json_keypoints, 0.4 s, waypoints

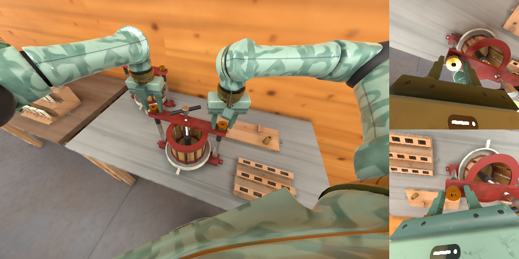R 375 -207 1053, 0 0 -100, 33 94 0, 46. L 540 3 1053, 0 0 -100, -47 -88 0, 46. Base. Camera 130 -25 1392, 59 -20 -78, -32 -95 0
{"right": {"points": [375.5, -207.0, 1173.1, 364.4, -238.7, 1053.2, 386.1, -176.3, 1053.0]}, "left": {"points": [539.8, 3.3, 1173.1, 524.1, -26.1, 1053.1, 555.5, 32.4, 1053.1]}, "base": [0.0, 0.0, 0.000]}

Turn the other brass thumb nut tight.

{"right": {"points": [375.1, -206.8, 1173.4, 395.0, -233.7, 1053.5, 355.3, -180.9, 1053.3]}, "left": {"points": [540.4, 2.8, 1173.4, 555.7, -26.2, 1053.3, 525.0, 32.5, 1053.5]}, "base": [-0.1, -0.2, 0.000]}
